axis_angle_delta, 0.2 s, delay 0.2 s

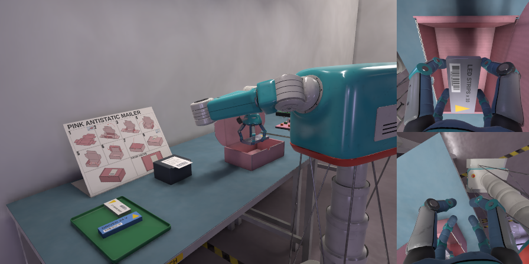R 296 -151 946, 0 9 -100, -70 71 7, 35, tips 0 -24 123, 25 0 123, 0 24 123, -25 0 123. L 375 179 906, -1 0 -100, 49 87 0, 77, tips 0 47 123, 43 0 123, 0 -44 123, -45 0 123. Base. Camera -605 869 1282, 89 -38 -27, -41 -91 -5

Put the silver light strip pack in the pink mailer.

right gripper: 3.5; thumb: 0.0 0.0 0.0; index: 0.0 0.0 0.0; middle: 0.0 0.0 0.0; ring: 0.0 0.0 0.0
left position: 0.4 0.2 -6.4; rotation: -0.96 0.24 -0.11 0.1; gripper: 6.2; thumb: 0.0 -1.0 -0.1; index: -1.5 0.0 -0.3; middle: -0.2 1.6 -0.3; ring: 1.7 0.0 -0.3
base: 0.0 0.0 0.0
